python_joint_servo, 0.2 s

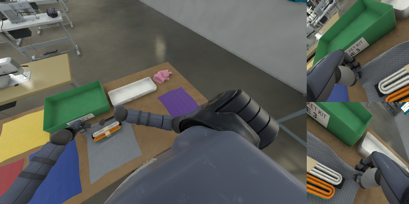R joints 15 12 -42 100 -11 -79 54, 501 -76 43, 2 0 -100, 99 -17 2, 0, tips 16 43 122, 21 55 125, 4 54 123, -12 51 122, -28 53 109. L joints 37 36 -63 93 21 -55 49, 561 154 43, 2 0 -100, -98 18 -2, 0, tips 16 -45 122, 21 -58 125, 4 -56 124, -13 -53 122, -27 -55 109. Torso joints 800. Base. Head -40 56. Camera 106 -46 700, 43 -36 -83, -64 -77 0
right.servo_j([0.259, 0.217, -0.738, 1.741, -0.189, -1.379, 0.943])
right.gripper.move(0.000)
right.move_thumb(0.016, 0.043, 0.122)
right.move_index(0.021, 0.055, 0.125)
right.move_middle(0.004, 0.054, 0.123)
right.move_ring(-0.012, 0.051, 0.122)
right.move_little(-0.028, 0.053, 0.109)
left.servo_j([0.646, 0.637, -1.100, 1.621, 0.372, -0.964, 0.852])
left.gripper.move(0.000)
left.move_thumb(0.016, -0.045, 0.122)
left.move_index(0.021, -0.058, 0.125)
left.move_middle(0.004, -0.056, 0.124)
left.move_ring(-0.013, -0.053, 0.122)
left.move_little(-0.027, -0.055, 0.109)
torso.move(0.800)
base.move(0.000, 0.000, 0.000)
head.move(-0.695, 0.976)

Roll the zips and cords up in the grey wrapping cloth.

right.servo_j([0.232, 0.226, -0.759, 1.774, -0.256, -1.365, 0.971])
right.move_thumb(0.017, 0.053, 0.118)
right.move_index(0.021, 0.047, 0.122)
right.move_middle(0.004, 0.053, 0.123)
right.move_little(-0.027, 0.054, 0.109)
left.servo_j([0.606, 0.668, -1.086, 1.685, 0.304, -0.950, 0.897])
left.gripper.move(0.001)
left.move_thumb(0.017, -0.054, 0.119)
left.move_index(0.020, -0.050, 0.123)
left.move_middle(0.005, -0.054, 0.123)
